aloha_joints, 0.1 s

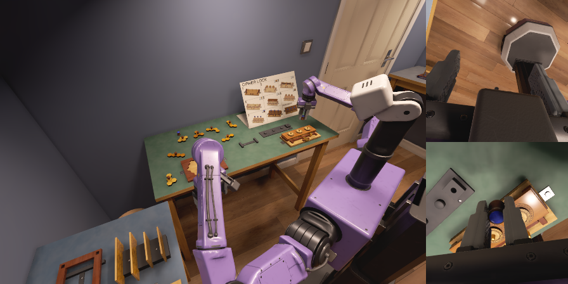R joints 140 76 55 93 55 128 19, 467 -472 89, 2 -1 -100, -77 -64 -1, 21. L joints 166 78 52 115 10 -160 110, 350 360 192, 0 0 -100, 0 -100 0, 94. Torso joints 603. Base. Camera 32 585 748, 62 -48 -63, -65 -75 -7
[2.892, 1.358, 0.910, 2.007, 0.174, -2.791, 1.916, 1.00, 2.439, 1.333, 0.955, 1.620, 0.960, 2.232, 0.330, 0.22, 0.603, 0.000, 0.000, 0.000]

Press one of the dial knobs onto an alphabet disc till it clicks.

[2.889, 1.358, 0.912, 2.006, 0.170, -2.789, 1.914, 1.00, 2.552, 1.493, 0.923, 1.827, 0.818, 2.390, 0.311, 0.00, 0.603, 0.000, 0.000, 0.000]
